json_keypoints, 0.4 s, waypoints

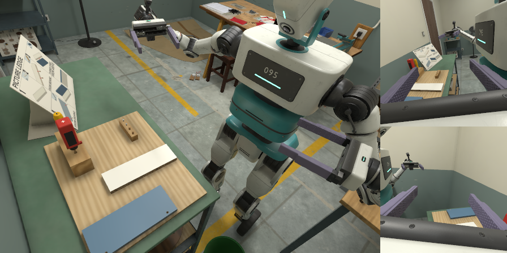R 316 -362 388, 38 92 -7, 92 -38 -6, 128. L 285 179 360, 12 -99 -7, -99 -12 -3, 128. Base. Camera 787 248 757, -54 -46 -70, -72 68 10
{"right": {"points": [270.8, -473.2, 396.2, 248.0, -334.2, 392.1, 384.5, -390.8, 383.6]}, "left": {"points": [270.4, 297.5, 368.6, 211.3, 169.9, 358.0, 358.2, 187.4, 362.4]}, "base": [0.0, 0.0, 0.000]}

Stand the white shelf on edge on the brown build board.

{"base": [0.0, 0.0, 0.047]}
